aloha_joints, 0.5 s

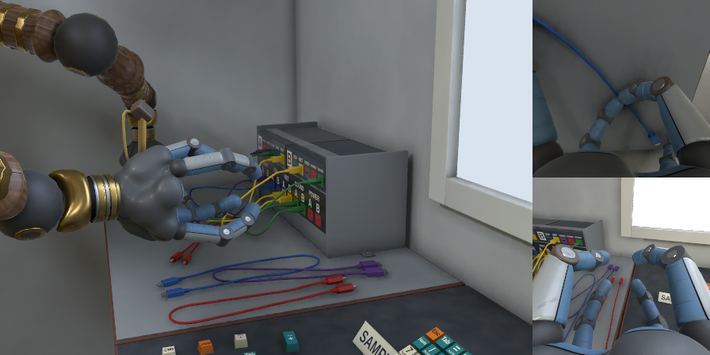R joints 80 88 -138 132 -58 -54 -98, 639 -304 1011, 96 25 -9, 12 -70 -70, 54, tips 0 -37 179, 37 0 179, 0 37 179, -38 0 179. L joints -39 79 113 113 -70 -73 -38, 560 388 801, 0 0 -100, -75 -66 0, 0, tips 0 7 164, 146 0 157, 0 -9 164, -143 0 160. Torso joints 341. Base. Camera 460 -1056 1209, 27 93 -23, 96 -29 -3
[-0.675, 1.373, 1.969, 1.966, -1.218, -1.281, -0.661, 0.00, 0.000, 0.007, 0.164, 0.146, 0.000, 0.157, 0.000, -0.009, 0.164, -0.143, 0.000, 0.160, 1.389, 1.533, -2.405, 2.296, -1.007, -0.936, -1.707, 0.28, 0.000, -0.037, 0.179, 0.037, 0.000, 0.179, 0.000, 0.037, 0.179, -0.038, 0.000, 0.179, 0.341, 0.000, 0.000, 0.000]

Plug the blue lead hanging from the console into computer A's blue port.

[-0.706, 1.391, 1.956, 1.998, -1.234, -1.295, -0.653, 0.00, 0.000, -0.002, 0.156, 0.136, 0.000, 0.165, 0.000, 0.006, 0.152, -0.134, 0.000, 0.168, 1.391, 1.534, -2.405, 2.297, -1.008, -0.936, -1.705, 0.28, 0.000, -0.037, 0.179, 0.037, 0.000, 0.178, 0.000, 0.036, 0.178, -0.038, 0.000, 0.179, 0.341, 0.000, 0.000, 0.000]
